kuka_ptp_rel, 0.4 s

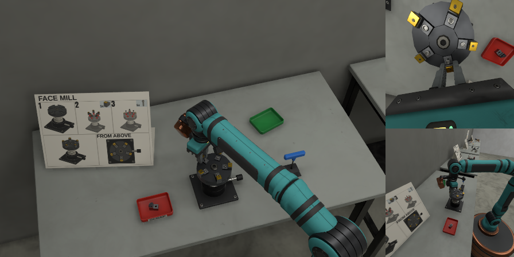R joints -45 -4 96 0 88 -11, 449 396 1036, 0 0 -100, -84 55 0, 18. Camera -487 310 2374, 62 8 -78, 10 -99 -2

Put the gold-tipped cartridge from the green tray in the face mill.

PTP_REL {A1 -0.03, A2 -0.09, A3 0.12, A4 0.09, A5 -0.12, A6 0.02}
GRIP(39.5)
